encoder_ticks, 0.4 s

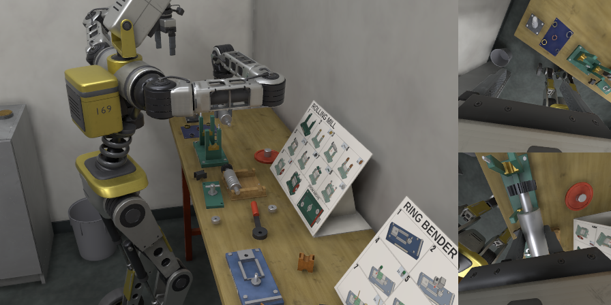R joints 91 25 -84 112 -87 96 18, 359 -45 199, -1 0 -100, 94 -35 -1, 38. L joints 126 74 -95 112 -69 113 -138, 340 342 342, 0 0 -100, 0 -100 0, 110. Torso joints 441. Base. Camera -437 -1276 815, 49 74 -46, 83 -55 1
3081,2332,1090,3327,1063,3136,2254,38,3478,2894,969,3326,1265,3337,478,110,441,0,0,2048

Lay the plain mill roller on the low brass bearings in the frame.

3072,2161,1070,3209,1035,3114,2305,29,3479,2895,969,3329,1266,3336,480,110,441,0,0,2048
